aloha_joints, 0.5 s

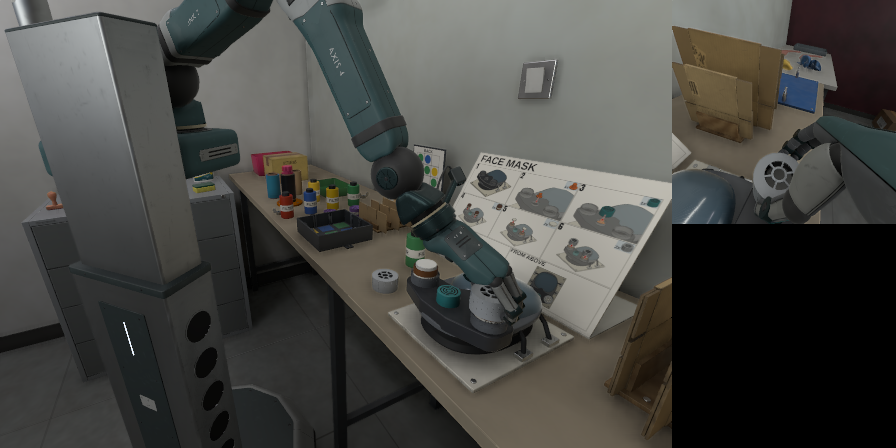R joints 99 58 94 -14 47, -5 -652 132, 40 -30 -87, -70 -71 -8, 53, tips 16 9 124, 21 77 125, 4 78 126. Torso joints 781. Base. Camera -492 -613 420, 85 38 -36, 40 -92 -3
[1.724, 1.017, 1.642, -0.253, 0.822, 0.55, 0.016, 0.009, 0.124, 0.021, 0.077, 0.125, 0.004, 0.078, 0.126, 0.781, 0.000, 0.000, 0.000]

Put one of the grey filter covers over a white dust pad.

[1.726, 1.049, 1.623, -0.265, 0.821, 0.40, 0.017, 0.026, 0.122, 0.021, 0.066, 0.124, 0.004, 0.071, 0.124, 0.781, 0.000, 0.000, 0.000]
